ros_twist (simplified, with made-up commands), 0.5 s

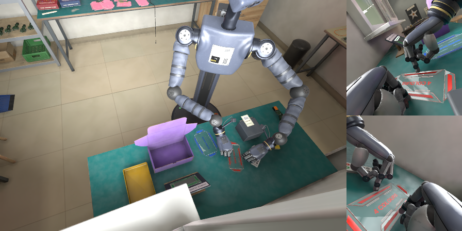R 568 154 795, 22 31 -93, 84 42 34, 0, tips 21 44 80, 16 53 126, 6 44 75, -10 41 66, -22 39 60. L 563 246 792, 12 -37 -92, -67 66 -35, 0, tips 22 -44 80, 17 -46 124, 6 -44 74, -10 -40 66, -22 -39 60. Base. Camera 1010 -159 1784, -54 -5 -84, -18 98 6

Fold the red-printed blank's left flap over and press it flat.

right_twist: {linear: {x: -0.169, y: 0.029, z: 0.008}, angular: {x: -0.04, y: -0.14, z: -0.02}}
right_gripper: {position: 0.000}
right_thumb: {thumb_x: 0.000, thumb_y: 0.000, thumb_z: 0.000}
right_index: {index_x: 0.002, index_y: -0.009, index_z: -0.003}
right_middle: {middle_x: 0.000, middle_y: 0.000, middle_z: 0.000}
right_ring: {ring_x: 0.000, ring_y: 0.000, ring_z: 0.000}
right_little: {little_x: 0.000, little_y: 0.000, little_z: 0.000}
left_twist: {linear: {x: 0.000, y: 0.000, z: 0.000}, angular: {x: 0.00, y: 0.00, z: 0.00}}
left_gripper: {position: 0.000}
left_thumb: {thumb_x: 0.000, thumb_y: 0.000, thumb_z: 0.000}
left_index: {index_x: 0.000, index_y: 0.000, index_z: 0.000}
left_middle: {middle_x: 0.000, middle_y: 0.000, middle_z: 0.000}
left_ring: {ring_x: 0.000, ring_y: 0.000, ring_z: 0.000}
left_little: {little_x: 0.000, little_y: 0.000, little_z: 0.000}
cmd_vel: {linear: {x: 0.000, y: 0.000}, angular: {z: 0.000}}
